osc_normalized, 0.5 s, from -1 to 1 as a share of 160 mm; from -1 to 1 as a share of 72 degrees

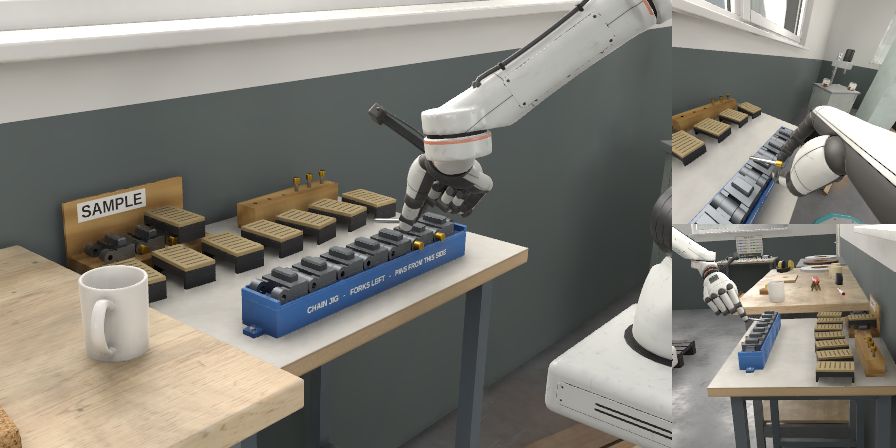R 479 108 118, 49 -8 -87, 18 -97 18, 1, tips 21 50 176, 23 80 178, 9 64 89, -14 61 80, -31 59 72. Base. Camera -287 1168 538, 63 -71 -32, -75 -66 2

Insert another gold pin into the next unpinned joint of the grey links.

[-0.335, 0.103, -0.282, 0.140, -0.132, -0.132, 1.00, 0.000, 0.000, 0.000, 0.000, 0.000, 0.000, 0.000, 0.000, 0.000, 0.000, 0.000, 0.000, 0.000, 0.000, 0.000, 0.000, 0.000, 0.000]
